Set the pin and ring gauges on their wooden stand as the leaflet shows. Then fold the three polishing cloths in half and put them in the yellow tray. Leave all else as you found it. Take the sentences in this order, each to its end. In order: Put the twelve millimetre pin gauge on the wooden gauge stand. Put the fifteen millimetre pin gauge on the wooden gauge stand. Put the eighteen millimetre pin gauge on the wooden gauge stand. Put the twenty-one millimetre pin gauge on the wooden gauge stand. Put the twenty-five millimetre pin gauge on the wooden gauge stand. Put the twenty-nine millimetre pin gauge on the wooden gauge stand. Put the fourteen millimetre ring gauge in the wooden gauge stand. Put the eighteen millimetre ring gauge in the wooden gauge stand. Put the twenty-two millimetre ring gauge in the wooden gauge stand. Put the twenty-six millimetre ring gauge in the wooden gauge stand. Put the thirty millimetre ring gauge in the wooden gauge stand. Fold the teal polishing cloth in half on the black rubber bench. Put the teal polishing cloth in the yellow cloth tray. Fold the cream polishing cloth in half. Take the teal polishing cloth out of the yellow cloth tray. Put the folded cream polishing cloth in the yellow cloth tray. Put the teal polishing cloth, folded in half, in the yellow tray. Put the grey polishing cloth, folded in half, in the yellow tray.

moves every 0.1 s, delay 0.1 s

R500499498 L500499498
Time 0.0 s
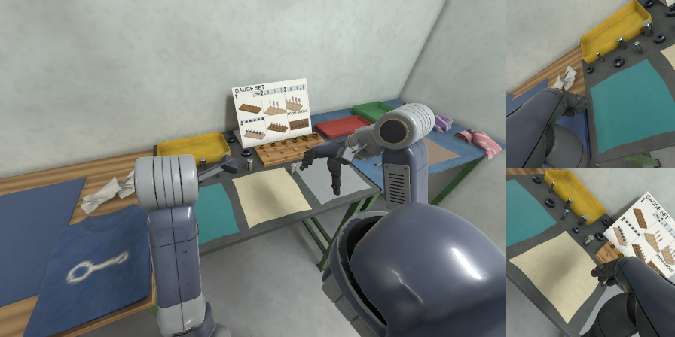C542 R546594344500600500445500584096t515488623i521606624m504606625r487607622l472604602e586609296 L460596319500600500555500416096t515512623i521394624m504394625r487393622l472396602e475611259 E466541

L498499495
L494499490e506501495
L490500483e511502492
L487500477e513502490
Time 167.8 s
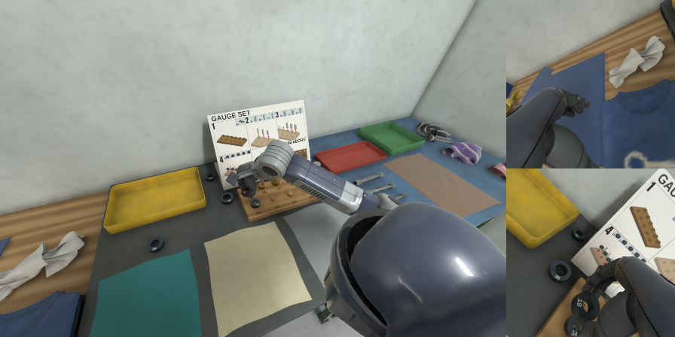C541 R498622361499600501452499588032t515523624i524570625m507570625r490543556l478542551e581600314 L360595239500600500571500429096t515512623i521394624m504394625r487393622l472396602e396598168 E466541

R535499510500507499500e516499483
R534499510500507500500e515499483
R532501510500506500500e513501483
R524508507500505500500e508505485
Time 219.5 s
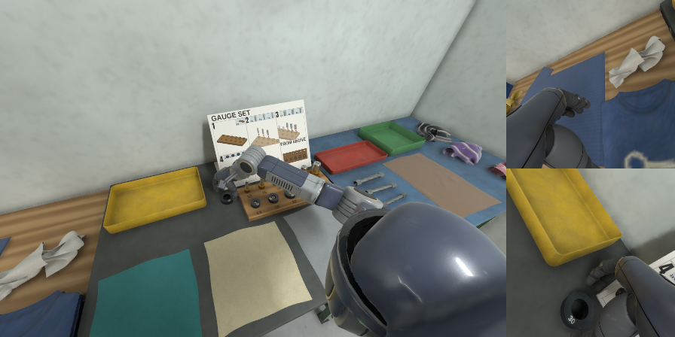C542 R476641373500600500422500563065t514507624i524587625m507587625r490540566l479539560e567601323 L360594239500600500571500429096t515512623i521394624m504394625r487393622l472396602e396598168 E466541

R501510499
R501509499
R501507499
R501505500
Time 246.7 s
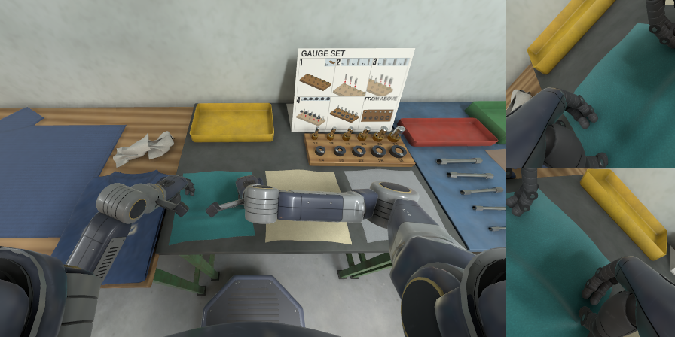C554 R494642319499600501478499598010t516537622i523563624m506561624r490541557l479540552e578603295 L446642320501600501474501403043t515482624i524424626m506425625r490460566l479460559e404618230 E500554

R500502499t500497501i501500500m500501500r500500502l500500502 L500502499t500500501
Rt499492502i501503501m501504501r500499504l500499503 L500504499
R501503499t499490502i501504501m501505501r500499508l501498506 L500505499
Rt499489502i500504501
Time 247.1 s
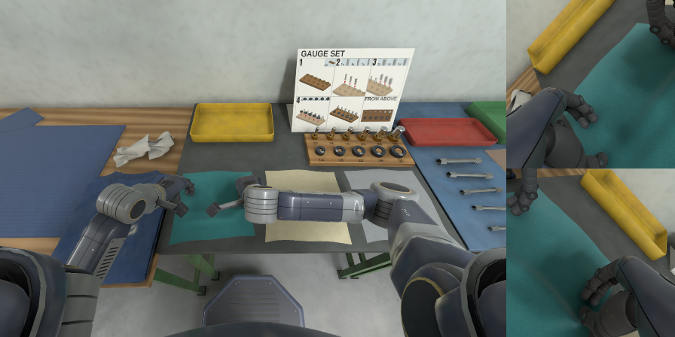C554 R494642319499600501478499598009t516538622i523562624m506562624r490541559l478540553e578603296 L446642320501600501474501404041t515481624i524425625m506425625r490460566l478461559e404618230 E500554

Rt499488503i500504501m500502501l500499504 L500505500
Rt500499502i500498501m500497501r500500502 Lt500496500i500505500m500505500
Rt500501502 L500504500
Rt500502501i500497501m500496501 L500503500t500495500i500505500m500505500
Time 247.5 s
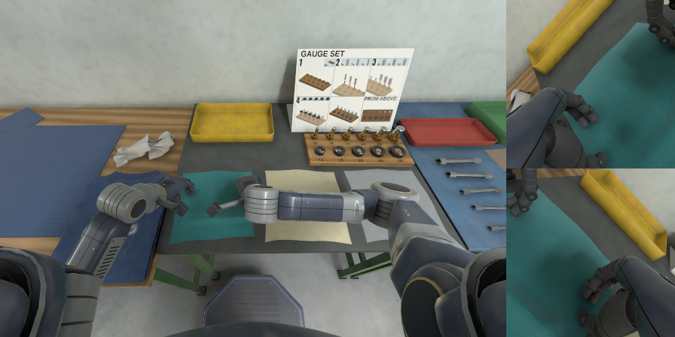C554 R494642319499600501478499598014t515533624i523562625m506563625r490540565l478539559e578603296 L446642320500600500474500404040t515480625i524426625m506426625r490460566l478461559e404618231 E500554

Rt500504500i500495500m500494500 Lt501495500i500505500m500505500
R500504499t500505500i500494500m500496500 Lt501494500i500505500m500505500
Rt500506499i500493499m500499499 Lt501499500i500505500m500505500
R501503499t500502499i500494499 Li500506500m500505500
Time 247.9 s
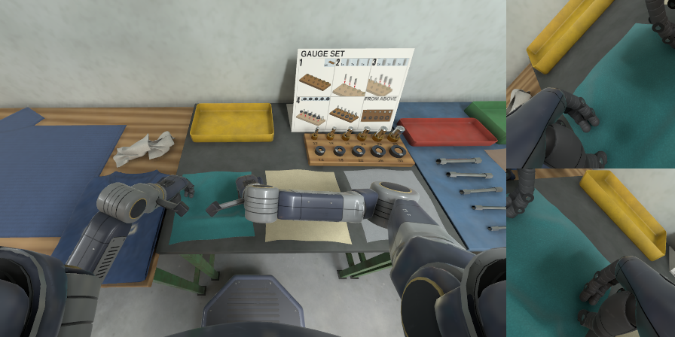C554 R494642320499600501478499598010t515534625i524557626m507561626r491540566l478539559e578603296 L446642320500600500474500404032t514479625i524432626m506432625r490460566l478461559e404618231 E500554

Ri500494499 Li500506500m500505500
Ri500496500 Li500506500m500505500
Ri500496500 Li499507500m500505500
R500503500t500505499i499499500m500498500 L500504499i499503499m500505500
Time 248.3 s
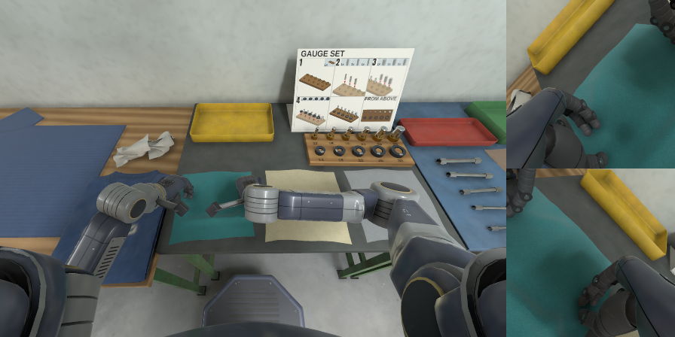C554 R494642319499600500478499597005t515535624i524550625m507561625r491540566l478539559e578603296 L446642320501600501474501403028t515481625i524436626m506439625r490460566l478461559e404618231 E500554

Rt502521493i497492496m499491496r500500498l501501499 Lm500505500
Rt505535483i496486492m499484492r500500497l501501497 Lm500505500
Rt506540478i495484491m499482491 Lm500505500
Ri495482490m499488494r500500497l501500498 Lm500506500
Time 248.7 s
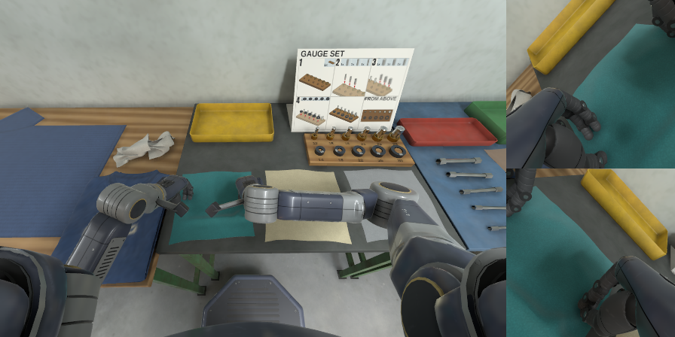C554 R494642319500600500478500597000t513542623i522547624m506552621r491540564l479540558e578603296 L446642320501600501474501404022t515479625i523440625m506445626r490460566l478461559e404618231 E500554

R501502500t508531481r500500497l500500498 Lm500506500
R501503498t506523485i495485492m503491495l500500498 Lt501484497i499505499m499506497
R500499498r499500497l500500498 L500500498t503467490i498513495m498512492r500500498l501499498
Rt506522486m502492495r499500497l500501498 Lt505454482i497519492m498518488r500500497
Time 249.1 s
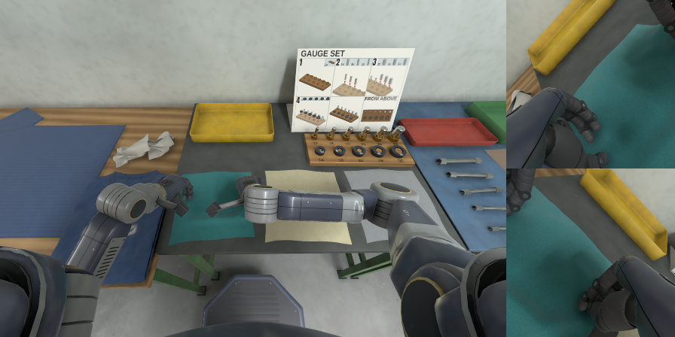C554 R494642319499600501478499598000t514554618i523544623m503549620r491540561l479540555e578603295 L446642320500600501474501404020t515480625i523441625m506449626r490460566l478461559e404618230 E500554

R500500500m501491495l500501498 Li498516493r500500497l501499497
Ri494484491r500501498l500501498 Lt503478489m500509495r500500497
Rr500501498l500501498 Li496516493m499507497r500500497l500500498
Rm502493496 Lt503483491i494514494m500503499l500500498
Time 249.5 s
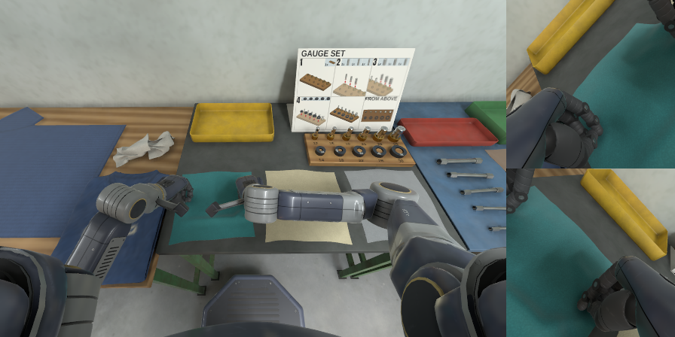C555 R494642319500600501478499598000t514554618i523545624m503547620r490540558l478541552e578603295 L446642320501600500474501404000t517450617i526449623m505463617r490460562l479460556e404618230 E500554

R499498499t505515491i496490495m502496498r500500501l500500501 L501497499t502490495i495509496m500498500l500500499
R498494499t502495501i500504500m502506502r500499503l500500503 L502494498t500507503i498496501m501485504r500500502l500500502e493496504
R497491500t501475506i501520502m502518504r500499505l501498506 L502491496t498524507i500482504m501474507l501502503e489493505
R496488500t499470506i501522501m501519504l500499504 L502489495t498529507i501483503m501469508r499499504e489493506
